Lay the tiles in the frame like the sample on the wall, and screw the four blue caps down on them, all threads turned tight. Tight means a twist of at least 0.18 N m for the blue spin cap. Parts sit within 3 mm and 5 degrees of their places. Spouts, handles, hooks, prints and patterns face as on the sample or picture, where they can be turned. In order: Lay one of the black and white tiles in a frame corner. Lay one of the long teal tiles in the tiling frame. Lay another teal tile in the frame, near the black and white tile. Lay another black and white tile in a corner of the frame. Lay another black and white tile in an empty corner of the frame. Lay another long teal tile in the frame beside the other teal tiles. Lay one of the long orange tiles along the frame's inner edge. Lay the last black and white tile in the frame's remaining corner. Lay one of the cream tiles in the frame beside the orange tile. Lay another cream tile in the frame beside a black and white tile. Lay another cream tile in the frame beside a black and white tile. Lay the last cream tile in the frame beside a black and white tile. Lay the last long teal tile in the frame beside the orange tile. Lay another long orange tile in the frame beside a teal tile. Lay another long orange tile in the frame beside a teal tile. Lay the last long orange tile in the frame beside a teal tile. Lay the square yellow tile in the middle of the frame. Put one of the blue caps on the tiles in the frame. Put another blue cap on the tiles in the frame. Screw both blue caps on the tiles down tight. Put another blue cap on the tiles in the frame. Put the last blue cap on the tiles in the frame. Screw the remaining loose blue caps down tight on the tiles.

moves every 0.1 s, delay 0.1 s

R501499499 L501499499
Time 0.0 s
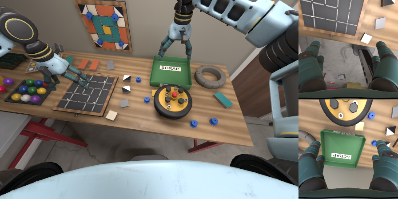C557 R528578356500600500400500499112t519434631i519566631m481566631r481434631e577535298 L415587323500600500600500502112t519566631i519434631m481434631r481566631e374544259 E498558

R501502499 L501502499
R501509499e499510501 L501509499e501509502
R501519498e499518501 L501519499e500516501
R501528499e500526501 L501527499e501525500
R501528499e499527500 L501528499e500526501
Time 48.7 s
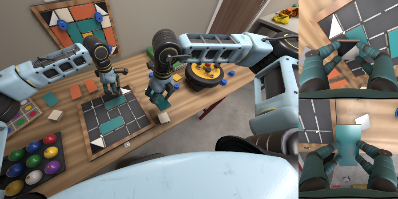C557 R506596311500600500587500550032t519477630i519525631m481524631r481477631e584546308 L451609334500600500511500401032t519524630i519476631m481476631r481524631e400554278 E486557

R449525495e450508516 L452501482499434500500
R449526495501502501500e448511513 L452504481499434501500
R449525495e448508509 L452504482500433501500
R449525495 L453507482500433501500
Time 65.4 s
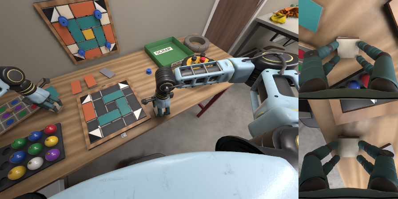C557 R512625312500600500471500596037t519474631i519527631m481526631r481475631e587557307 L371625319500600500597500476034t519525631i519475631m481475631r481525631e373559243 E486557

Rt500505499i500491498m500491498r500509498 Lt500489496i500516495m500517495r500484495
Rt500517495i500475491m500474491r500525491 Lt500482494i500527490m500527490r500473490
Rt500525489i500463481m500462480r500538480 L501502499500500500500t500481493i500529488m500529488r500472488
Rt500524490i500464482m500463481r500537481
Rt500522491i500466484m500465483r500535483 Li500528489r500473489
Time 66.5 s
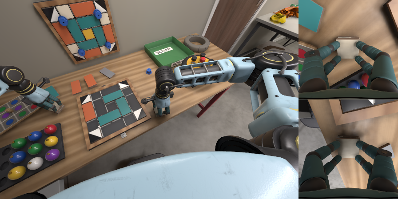C557 R511623312500600500471500596032t519476630i519524631m481524631r481476631e587556307 L371623319500600500597500475032t519524631i519476631m481476631r481524631e373559243 E486557

R464470525500496500500t500518493 L547462479500517500500
R451479534499495500500t500518494r500529488 L561470473500523500500i500527490
R444486539500494501500m500471488 L568478470500527500500
R441492541500493501500 L572489467499530500500
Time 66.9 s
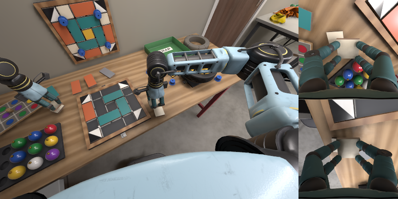C556 R502613319501600500468500595032t519476630i519524631m481524631r481476631e578553312 L382611314499600501592501461032t519524631i519476631m481476631r481524631e371554238 E486557

R441497541501493501500 L574500466499531499500
R441503541501493501500 L575509466499531499500m500527490r500474490
R443509540501494501500 L573515467499531499500
R448513537501494501500i500472489 L566518470499529499500
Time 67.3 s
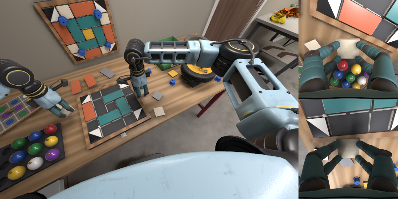C557 R484612332501600499461501592032t519476630i519524631m481524631r481476631e558552316 L404609304499600501575501433032t519523631i519476631m481476631r481524631e371554235 E486557

R456514532501495501500 L558519474499526499500
R467512524502496501500 L544516480499520499500
R478509516502497501500 L532512485499515499500t500483494i500526490m500526490r500475491e503502512
R488506509 Le502502507
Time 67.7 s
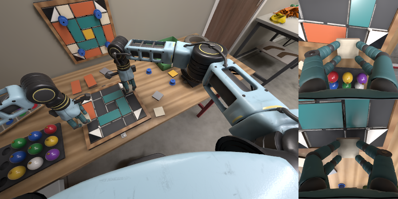C557 R469616343500600498456502590032t519476630i519524631m481524631r481476631e540555315 L423615295499600500553501415032t519523631i519475631m481476631r481523631e372557238 E486557

L510503495i500525491r500476491
Lt500484495
Lm500525491
hold
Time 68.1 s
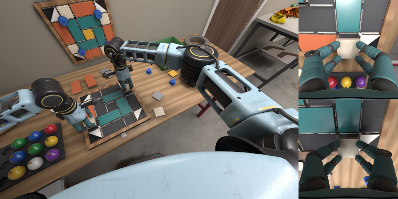C557 R466617346500600499454500589032t519476630i519524631m481524631r481476631e535555314 L427617293500600500546500411032t519523631i519475631m481476631r481523631e372558240 E486557

hold
R502503499 L501503499
R502508499 L501508499
R502514499 L501513499
R502517499 L501516499
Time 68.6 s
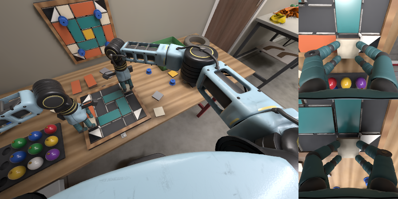C557 R466619346500600500454500589032t519476630i519524631m481524631r481476631e535556314 L427619293500600500546500411032t519523631i519475631m481476631r481523631e372558240 E486557

R501516499 L501516499
R501514499 L501514499
R501509499 L501510499
R501506499 L501506499
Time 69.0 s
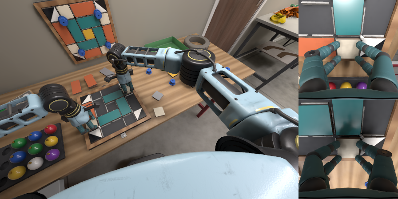C557 R466624346500600500454500589032t519476630i519524631m481524631r481476631e535558313 L427624293500600500546500411032t519523631i519475631m481476631r481523631e373560240 E486557

hold
hold
R502500499
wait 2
Rt500517494i500473489m500472488r500528488 Lt500485495i500524492m500524491r500477492
